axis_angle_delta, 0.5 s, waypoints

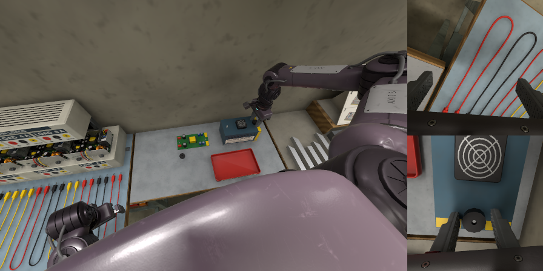R 452 -468 118, 0 0 -100, 100 -8 0, 40. L 278 289 132, 10 15 -98, -18 97 13, 110. Base. Camera 117 -29 746, 49 -21 -85, -39 -92 0

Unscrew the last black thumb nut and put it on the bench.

right position: -0.1 -0.1 0.0; rotation: 0.00 0.00 -1.00 39.9
left position: 0.0 0.0 0.0
base: 0.0 0.0 0.0
